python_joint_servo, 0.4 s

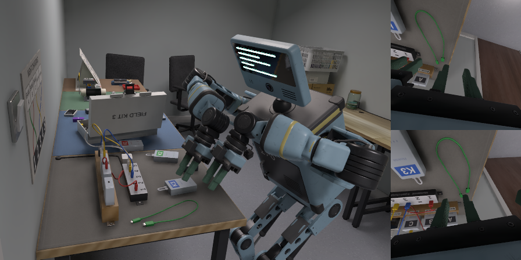R joints 151 6 -108 90 -92 72 -96, 576 33 131, 51 1 -86, -3 100 -1, 30. L joints 147 41 -97 114 -97 78 -112, 549 149 159, 50 -7 -86, 13 99 0, 30. Torso joints 322. Base. Camera 1033 804 630, -50 -79 -35, -86 50 9
right.servo_j([2.641, 0.097, -1.881, 1.573, -1.604, 1.250, -1.681])
right.gripper.move(0.030)
left.servo_j([2.573, 0.717, -1.694, 1.998, -1.697, 1.367, -1.957])
left.gripper.move(0.030)
torso.move(0.322)
base.move(0.000, 0.000, 0.000)

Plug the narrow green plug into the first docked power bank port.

right.servo_j([2.508, 0.005, -1.899, 1.220, -1.613, 1.200, -1.922])
left.servo_j([2.461, 0.629, -1.715, 1.717, -1.751, 1.277, -2.126])
base.move(0.000, 0.000, 0.003)
